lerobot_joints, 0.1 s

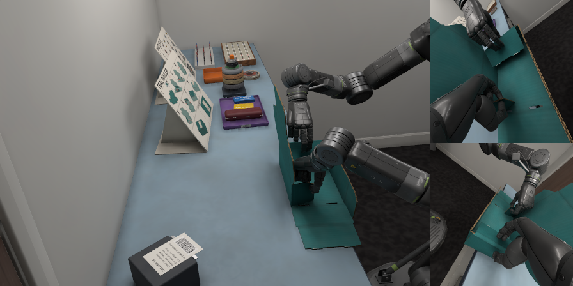R joints 42 22 -30 89 71 -90 -48, 471 -97 976, 0 4 -100, 8 100 4, 32, tips 15 24 124, 24 70 126, 7 73 127, -10 40 66, -21 39 59. L joints 41 25 -36 88 63 -77 -41, 505 99 942, 10 2 -99, -28 96 -1, 0, tips 17 -37 106, 19 -51 109, 6 -45 62, -10 -42 56, -22 -42 51. Torso joints 388. Base. Camera 747 1003 1617, 1 -88 -48, -100 4 -8
{"right_j1.pos": 41.9, "right_j2.pos": 22.4, "right_j3.pos": -29.8, "right_j4.pos": 88.9, "right_j5.pos": 71.1, "right_j6.pos": -90.3, "right_j7.pos": -48.3, "right_grip.pos": 33, "right_thumb_x.pos": 15.0, "right_thumb_y.pos": 24.4, "right_thumb_z.pos": 124.1, "right_index_x.pos": 24.0, "right_index_y.pos": 69.7, "right_index_z.pos": 125.5, "right_middle_x.pos": 6.6, "right_middle_y.pos": 72.8, "right_middle_z.pos": 126.8, "right_ring_x.pos": -9.5, "right_ring_y.pos": 39.7, "right_ring_z.pos": 65.8, "right_little_x.pos": -21.4, "right_little_y.pos": 39.1, "right_little_z.pos": 59.4, "left_j1.pos": 41.3, "left_j2.pos": 24.8, "left_j3.pos": -36.2, "left_j4.pos": 88.4, "left_j5.pos": 62.6, "left_j6.pos": -76.7, "left_j7.pos": -40.7, "left_grip.pos": 0, "left_thumb_x.pos": 17.4, "left_thumb_y.pos": -37.2, "left_thumb_z.pos": 105.7, "left_index_x.pos": 19.1, "left_index_y.pos": -50.8, "left_index_z.pos": 108.7, "left_middle_x.pos": 6.5, "left_middle_y.pos": -45.5, "left_middle_z.pos": 61.6, "left_ring_x.pos": -9.9, "left_ring_y.pos": -42.3, "left_ring_z.pos": 55.9, "left_little_x.pos": -21.7, "left_little_y.pos": -41.6, "left_little_z.pos": 50.6, "t1.pos": 387.6, "forward.pos": 0.0, "left.pos": 0.0, "turn_left.pos": 0.0}

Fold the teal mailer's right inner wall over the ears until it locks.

{"right_j1.pos": 44.4, "right_j2.pos": 21.8, "right_j3.pos": -34.8, "right_j4.pos": 88.4, "right_j5.pos": 66.1, "right_j6.pos": -93.2, "right_j7.pos": -45.8, "right_grip.pos": 32, "right_thumb_x.pos": 14.9, "right_thumb_y.pos": 24.6, "right_thumb_z.pos": 124.2, "right_index_x.pos": 23.7, "right_index_y.pos": 69.8, "right_index_z.pos": 125.2, "right_middle_x.pos": 6.6, "right_middle_y.pos": 69.8, "right_middle_z.pos": 125.7, "right_ring_x.pos": -9.6, "right_ring_y.pos": 39.8, "right_ring_z.pos": 65.4, "right_little_x.pos": -21.1, "right_little_y.pos": 39.3, "right_little_z.pos": 58.9, "left_j1.pos": 41.7, "left_j2.pos": 24.6, "left_j3.pos": -36.1, "left_j4.pos": 87.5, "left_j5.pos": 63.0, "left_j6.pos": -77.0, "left_j7.pos": -40.8, "left_grip.pos": 0, "left_thumb_x.pos": 21.8, "left_thumb_y.pos": -59.8, "left_thumb_z.pos": 91.2, "left_index_x.pos": 25.2, "left_index_y.pos": -29.3, "left_index_z.pos": 89.0, "left_middle_x.pos": 6.4, "left_middle_y.pos": -44.8, "left_middle_z.pos": 62.6, "left_ring_x.pos": -10.4, "left_ring_y.pos": -41.8, "left_ring_z.pos": 56.6, "left_little_x.pos": -21.4, "left_little_y.pos": -41.7, "left_little_z.pos": 50.6, "t1.pos": 387.6, "forward.pos": 0.0, "left.pos": 0.0, "turn_left.pos": 0.0}
